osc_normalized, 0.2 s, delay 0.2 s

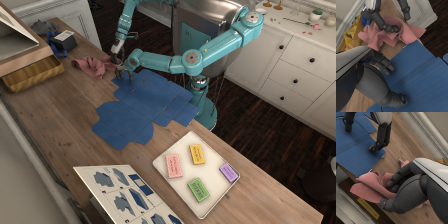R 425 -348 833, 0 0 -100, 99 15 0, 27, tips 15 25 124, 21 68 125, 4 66 125. L 492 -203 818, 7 1 -100, -24 97 -1, 60, tips 15 -10 125, 21 -84 125, 4 -85 125. Base. Camera 910 531 1575, -45 -41 -80, -70 71 3

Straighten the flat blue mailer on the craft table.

[0.000, 0.000, 0.000, 0.000, 0.000, 0.000, 0.70, 0.000, 0.014, 0.000, 0.000, -0.018, 0.000, 0.000, -0.019, 0.000, 0.000, 0.000, 0.000, 0.000, 0.000, 0.000, -0.22, 0.006, 0.003, 0.004, 0.000, 0.000, 0.000, 0.000, 0.000, 0.000, 0.000, 0.000, 0.000]
